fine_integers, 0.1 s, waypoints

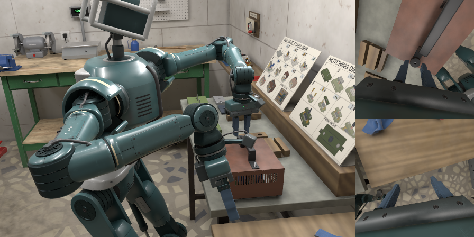R 443 -354 1053, 33 -10 -94, 31 -93 21, 80. L 408 140 1005, 0 1 -100, -81 -59 0, 31. Base. Camera 534 -976 1524, -28 88 -38, 96 29 -4
44347,-35359,105317,28969,5185,4576,7998,40841,14025,100466,-27952,14193,58,3148,0,0,0

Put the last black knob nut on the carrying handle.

44291,-35328,105219,29034,5180,4551,7998,40639,17994,103512,-29188,11459,51,4248,14,5,-1
